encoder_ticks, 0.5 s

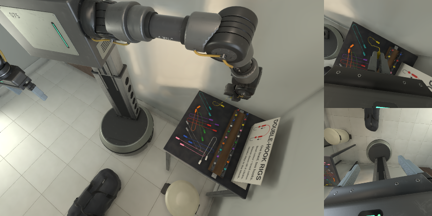R joints 114 4 -92 136 -72 17 -135, 313 -47 1188, 0 0 -100, 0 -100 0, 110. L joints -47 110 -66 85 3 21 96, -17 779 983, -37 2 -93, 5 100 0, 8. Torso joints 889. Base. Camera 524 557 1689, -47 -15 -87, -25 97 -3
3350,2093,1005,3598,1229,2238,507,110,1511,3297,1293,3016,2082,2292,3142,8,889,0,0,2048

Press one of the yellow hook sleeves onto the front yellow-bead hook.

3349,2093,1004,3599,1229,2236,508,110,1525,3408,1280,3196,1978,2107,2947,5,890,0,0,2048
